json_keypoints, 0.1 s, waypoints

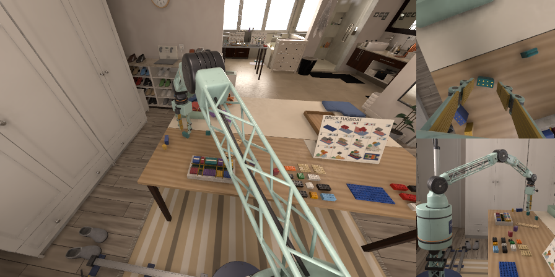R 913 517 80, 0 0 -100, -45 -89 0, 72. Base. Camera 63 221 783, 73 10 -67, 13 -99 0
{"arm": {"points": [913.3, 517.0, 200.4, 934.2, 558.4, 80.5, 892.4, 476.4, 80.2]}, "base": [0.0, 0.0, 0.000]}

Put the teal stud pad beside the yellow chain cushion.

{"arm": {"points": [913.5, 516.8, 176.4, 934.7, 558.1, 56.5, 891.9, 476.7, 56.2]}, "base": [0.0, 0.5, 0.000]}
